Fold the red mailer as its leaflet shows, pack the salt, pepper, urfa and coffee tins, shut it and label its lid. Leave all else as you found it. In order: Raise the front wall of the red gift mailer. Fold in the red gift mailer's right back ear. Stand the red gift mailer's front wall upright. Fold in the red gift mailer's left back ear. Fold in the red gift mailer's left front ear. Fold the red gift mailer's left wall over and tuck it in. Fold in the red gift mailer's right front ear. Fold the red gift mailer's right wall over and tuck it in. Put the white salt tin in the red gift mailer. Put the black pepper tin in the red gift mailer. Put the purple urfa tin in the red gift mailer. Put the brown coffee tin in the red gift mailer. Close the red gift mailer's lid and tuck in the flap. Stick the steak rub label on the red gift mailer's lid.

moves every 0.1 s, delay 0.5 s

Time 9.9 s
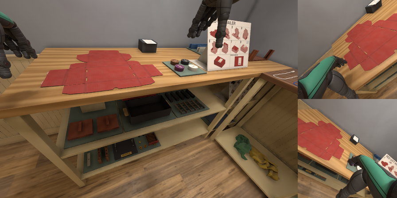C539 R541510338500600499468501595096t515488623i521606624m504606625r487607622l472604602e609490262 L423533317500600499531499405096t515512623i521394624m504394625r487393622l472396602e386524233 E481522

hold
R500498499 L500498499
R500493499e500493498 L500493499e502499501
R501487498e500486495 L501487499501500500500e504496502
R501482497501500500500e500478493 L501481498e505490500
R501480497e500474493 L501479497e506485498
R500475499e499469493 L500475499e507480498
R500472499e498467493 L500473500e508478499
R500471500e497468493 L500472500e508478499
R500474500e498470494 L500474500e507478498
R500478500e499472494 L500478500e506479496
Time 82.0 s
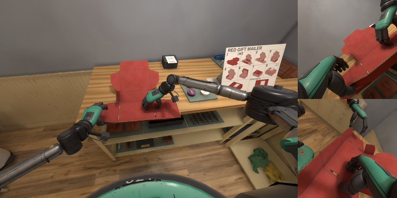C548 R506631349500600501401500488047t517517624i521578625m504580625r488583622l473585609e587559301 L443620329502589545496545411059t515491625i521417625m504417626r487417622l473414610e382569225 E491547

L528502509t501498500e517514515
L528505505
L525506500497500500500t502498500
L521507497493500500500
L516505495491500500500
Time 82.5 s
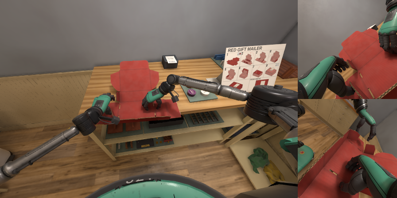C548 R506631349500600501401500488047t517517624i521578625m504579625r488583622l473585609e587559300 L451618343502589545496545411059t514491624i521416625m504417626r487417622l473414610e390577236 E491547

L513505495492500500500t501500500
L508503496495500500500
L501501500499500500500t501501500
L487497507506500500500
L475494512512500500500
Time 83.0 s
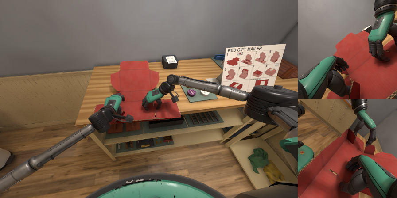C548 R506631349500600501401500488047t517517624i521578625m504580625r488583622l473585609e587559301 L463620343502592540496540408057t515488624i521416625m504417626r487417622l473414610e398584243 E491547

L467494509509500500500t500501500
L465495502504500500500t500501500e477482486
L467498494t499501500
L471501489
L482503491
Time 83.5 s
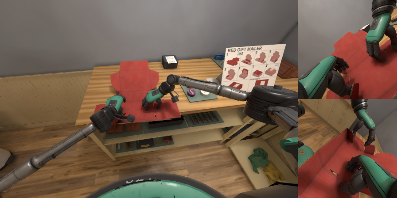C548 R506631349500600501401500488047t517517624i521578625m504580625r488583622l473585609e587559301 L463620343502592540495540408057t516489624i521416625m504417626r488417622l473414610e398584244 E491547

L493502497
hold
hold
hold
L491502509492498500500
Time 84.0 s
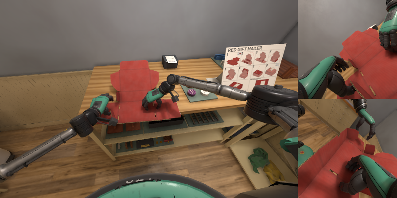C548 R506631349500600501401500488047t517517624i521578625m504580625r488583622l473585609e587559301 L447618340502589546495546411058t515489624i521416625m504417626r487417622l473414610e388576235 E491547

L483504516484497499500
L478504521480496499500
L479505520479496500500
L480504519479496500500
L480504519480496500500
L479505520480495499500
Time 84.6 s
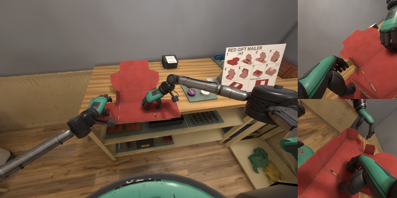C548 R506631349500600501401500488047t517517624i521578625m504580625r488583622l473585609e587559301 L445618341502590543496543410058t515490624i521416625m504417626r488417622l473414610e387574235 E491547

L480508520480496499500
L484514519484497500500
L489520516489498500500
L494522512494498500500
L497520508
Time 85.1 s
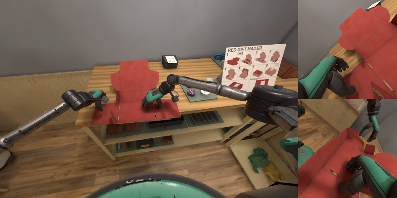C548 R506631349500600501401500488047t517517624i521578625m504580625r488583622l473585609e587559301 L434621348500600509504509400058t515490624i521416625m504417626r488417622l473414610e388569249 E491547

L500516505
L501512503
L500508501m500499500
Li501498500
hold
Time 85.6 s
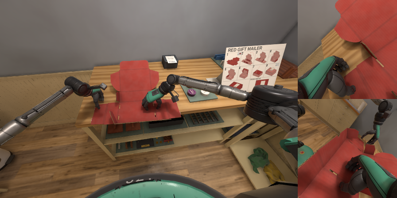C548 R506631349500600501401500488047t517517624i521578625m504580625r488583622l473585609e587559300 L427628355502599484509484402058t515490624i521416625m504417626r488417622l473414610e395570261 E491547

Lm500497500
L500506499i501497501
R502512499 L501505493
R502510500 L501504486i501497501
R502509500500500499500 L501504483498499500500i501499500e491497489
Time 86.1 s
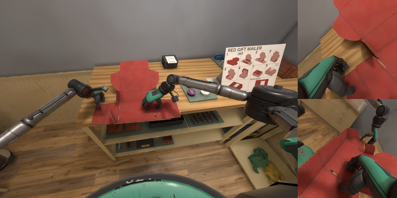C548 R506631350500600501401500489047t517517624i521578625m504580625r488583622l473585609e587559301 L427631357502599486509486401056t515490624i520418625m504418625r488417622l473414610e396571262 E491547

R502509500500500499500 L501505483498497500500m500501500
L500505484498496500500i500504500
L500505485498496500500i500504500
L500505487498496500500i499505500m500503500
L500504489498496500500i499506500
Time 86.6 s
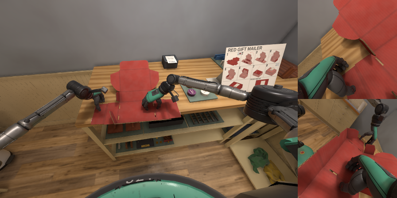C548 R506631349500600500401500488048t517516624i521578625m505580625r488583622l473585609e587559300 L427631353502599486509486401061t515490624i521412626m504415625r488417622l473414610e395571259 E491547

L500499494m500504500
L500495497499499500500i499505500
L506492492504502501500i500504500
L511494483509505502500i500501500m500502500
R502509500 L513499481510506501500i500499500
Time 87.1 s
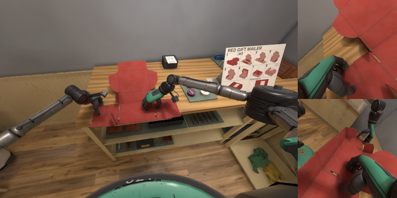C548 R506631349499600500401500488048t515516624i522578625m505580625r488583622l473585609e587559300 L427631347503599486516486402061t515490624i522414625m504414625r488417622l473414610e391570254 E491547

L509504487507504501500i500498500m500499500
L505508495503502500500i500498500
L502511499
L500512501500500500500
L500511501
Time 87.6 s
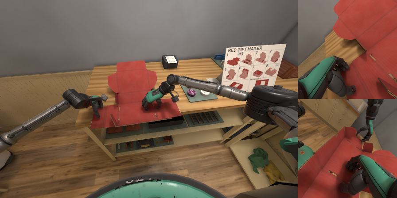C548 R506631349499600500401499488050t515515624i522580625m505580625r488583622l473585609e587559300 L430629341501600494513494401056t515490624i521419625m504418625r488417622l473414610e388570249 E491547

L500510500
Li500498500
Li500497500
hold
R502508500 L499510500i501496500m500499501
